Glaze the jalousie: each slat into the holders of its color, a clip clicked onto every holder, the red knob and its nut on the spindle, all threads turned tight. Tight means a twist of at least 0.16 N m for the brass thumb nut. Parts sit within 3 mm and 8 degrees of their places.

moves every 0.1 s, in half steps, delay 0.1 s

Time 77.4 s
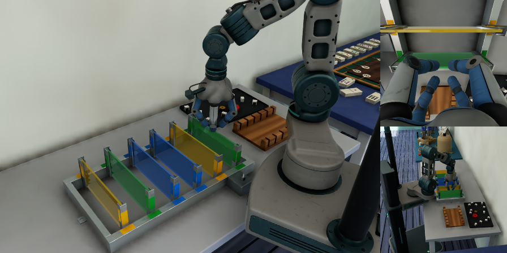C532 R520639480502600506508494599030t500476657i525500658m500525658r475500657e577533464

hold
hold
Rt500496501i505500502m500503501r495500502
Rt500480505i522500505m500519505r474500506
Rt500459506i567500500m500544506r444500504
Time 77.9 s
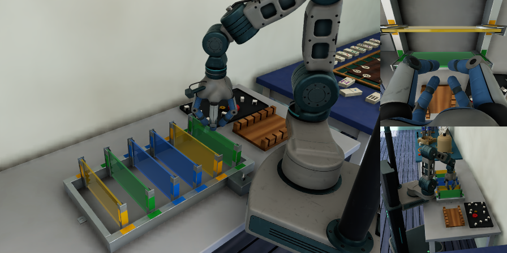C532 R520639480503600506508494599031t500475658i525500658m500525658r474500657e577533464

Rt500444501i587500484m500557501r422500490
Rt500451495i567500482m500551495r433500482
hold
Ri514500490
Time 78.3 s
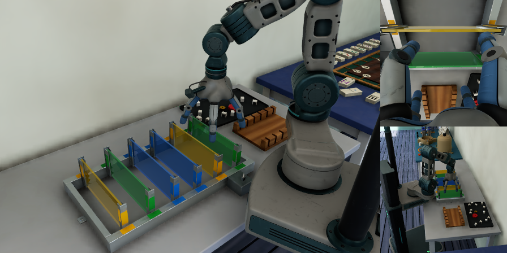C532 R520639480503600506508494599141t500418662i604500653m500579662r402500656e577533464

Ri511500491r487500491
Rr490500493
R500496507t500511500i507500495m500489500r492500493
R504486517500496500500
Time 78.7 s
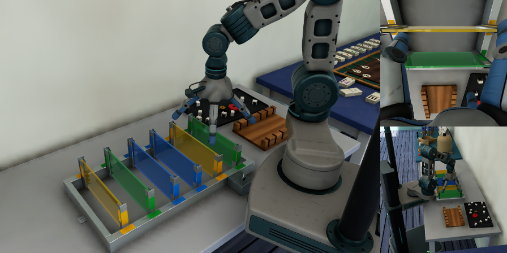C532 R520639480503600506508494599160t500407658i620500641m500593658r380500642e577533464

R509484541500494500500t500510499m500489499
R518488573499490502500t500510499m500491499
R523500595499488502500t500511499m500490499
R525510603499488502500t500512500m500489500
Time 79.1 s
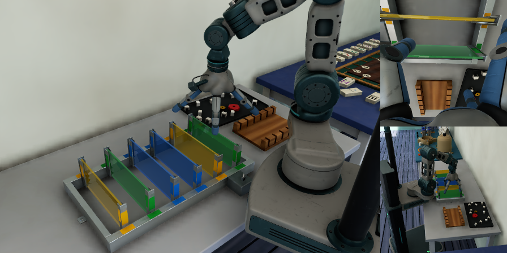C532 R522636489502600505504495600140t500421658i624500638m500580658r376500639e579533465

R524518605500486500500t500512500m500488500
R525522606500486500500t500513500m500488500
R525522606500486500500t500512500m500488500
R526522604500488500500t500512500m500488500
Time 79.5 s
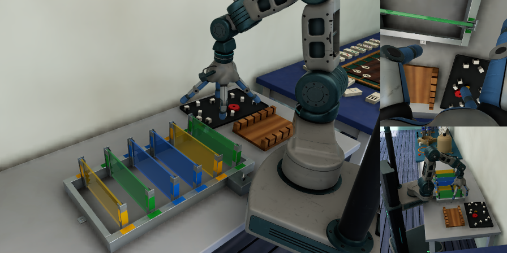C532 R528640511501600504493496600110t500437657i624500638m500566658r376500639e576535472

R525522603500488500500t500512500m500488500
R525524606500486500500t500512500m500488500e491532563
R525524606500486500500t500512500m500488500
R526522604499488502500t500512500m500488500
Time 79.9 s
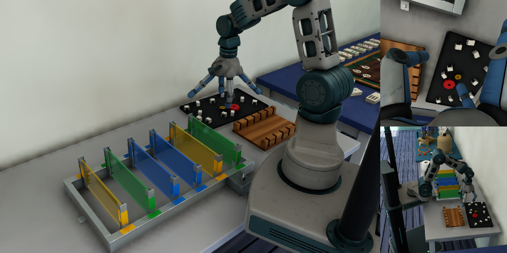C532 R534644533501600502483498599081t500452657i624500638m500552658r376500639e572540485

R522522604500488500500t500512500m500488500
R522522607500486500500t500512500m500488500
R524524605500486500500t500512500m500488500
R525526603500486500500t500505500m500487500
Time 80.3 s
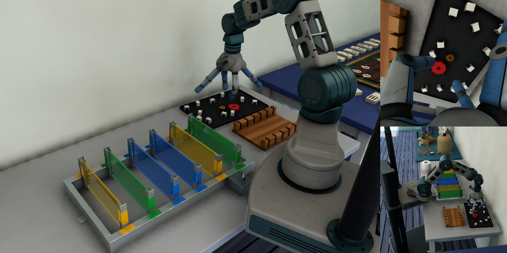C532 R540649556501600501474500597052t500467658i624500638m500538658r376500639e570549500

R522530599502486501500t500505500m500493500
R520534596502488501500t500503500m500494500
R515534578500490500500t500503499m500496498
R507530549500492500500t500509496i497500502m500487494r502500502
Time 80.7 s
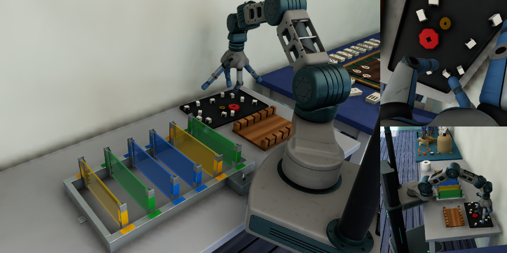C532 R545656577500600500464500593033t500475658i624500638m500527658r376500639e569562515

R501520524t500503499i499500500m500495498r500500499
R500508507503498499500t500506498i497500503m500491497r502500502
Rt500507497i494500505m500488495r506500505
R498500499t500496502i502500499m500505503r499500499
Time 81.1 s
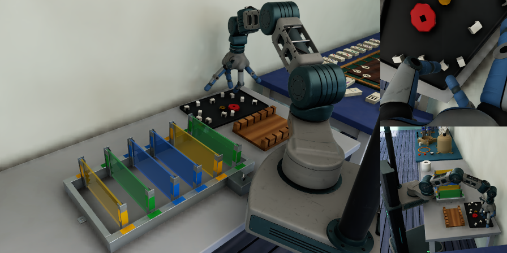C532 R547660584500600499461501592019t500480655i622500639m500519654r377500639e567570520

Rt500493503
R498506499500502500500m500511505
R497514498500504500500
R498524496500504500500e502512501
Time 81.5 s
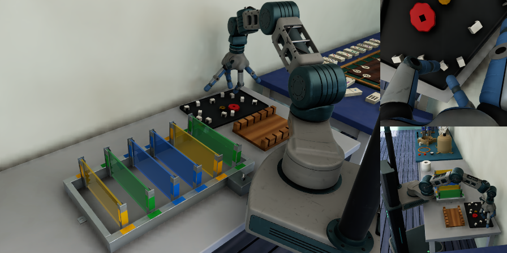C532 R547661584500600500461500592026t500477657i623500639m500522657r377500639e567570520

R497530498e502516501
R498526499
R500520500
R500512500
